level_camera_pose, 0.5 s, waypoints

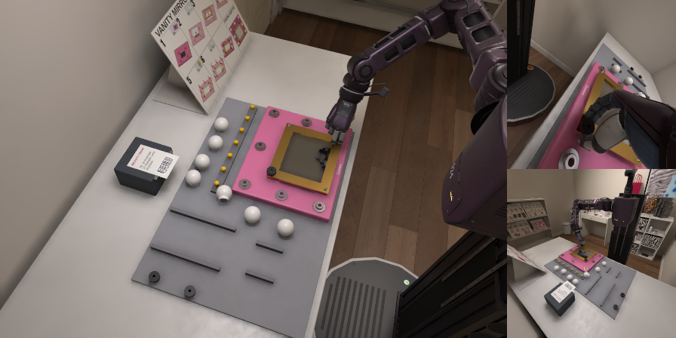R 284 876 737, 5 99 10, -46 11 -88, 28, tips 13 19 104, 20 60 105, 5 60 105, -9 34 54, -18 33 49. Base. Camera 943, 3 82 57, 100 -4 0
R571719434505599510454511412028t500500500i500500500m500500500r500500500l500500500 B500500500

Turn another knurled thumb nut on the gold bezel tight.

R571719434494599509551510414029m500499500r500500501
